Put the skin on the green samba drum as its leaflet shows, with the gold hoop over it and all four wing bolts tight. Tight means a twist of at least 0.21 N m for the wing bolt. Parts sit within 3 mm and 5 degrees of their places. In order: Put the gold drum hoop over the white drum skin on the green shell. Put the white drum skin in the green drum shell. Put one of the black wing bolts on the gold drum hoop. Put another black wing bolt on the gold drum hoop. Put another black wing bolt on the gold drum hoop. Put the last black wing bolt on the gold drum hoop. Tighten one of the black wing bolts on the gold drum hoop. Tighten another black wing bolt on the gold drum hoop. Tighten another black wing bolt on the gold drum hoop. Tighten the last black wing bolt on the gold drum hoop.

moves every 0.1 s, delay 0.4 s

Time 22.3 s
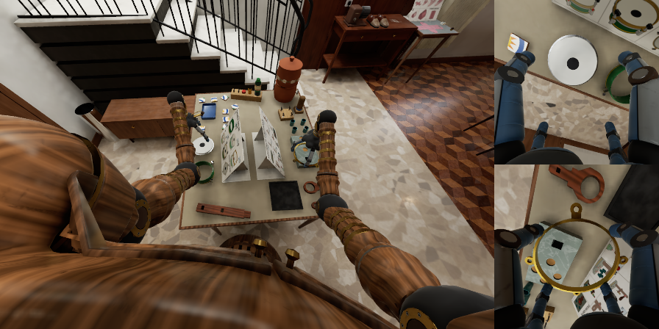C560 R594710393500600500404501529162t500408679i591500679m500590679r410500679e578653290 L410710427500600500596500471195t500610679i610500679m500390679r390500679e437654326

B501506498
B501506497
B501506496
B501507496
B501508496
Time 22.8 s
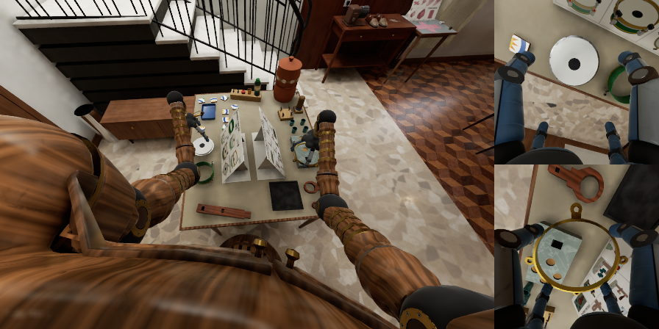C560 R593710393500600500404501529162t500408679i591500679m500590679r410500679e578653290 L410710427500600500596500471195t500610679i610500679m500390679r390500679e437654327

B502508496
B502509495
B502510495
B501510495
B501510495
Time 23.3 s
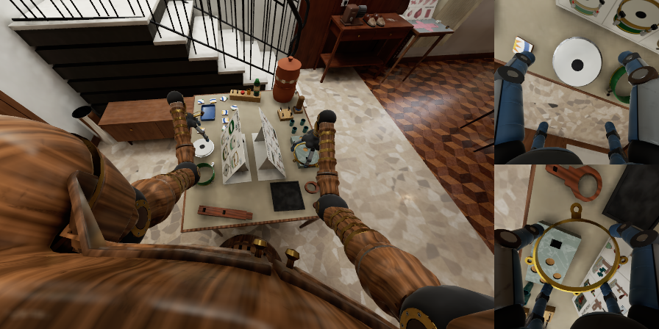C560 R593710393500600500404500529162t500408679i591500679m500590679r410500679e578653290 L410710427500600500596500471195t500610679i610500679m500390679r390500679e437654327

B502510494
B502510494
B502510495
B502511495
B502511494
